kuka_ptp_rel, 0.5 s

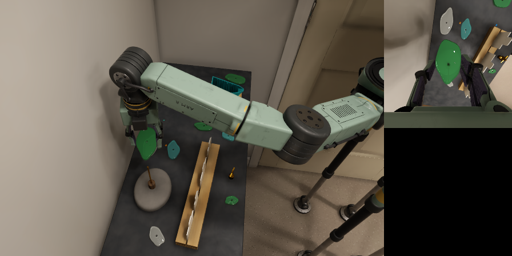R joints -49 110 88 61 74 101 62, 825 181 182, 1 0 -100, -97 -24 -1, 55. Torso joints 608. Camera 634 617 840, 9 -60 -80, -99 -15 0

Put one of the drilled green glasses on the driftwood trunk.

PTP_REL {A1 -4.46, A2 -1.19, A3 0.28, A4 -1.11, A5 1.13, A6 -0.48, A7 5.82}
GRIP(51.4)
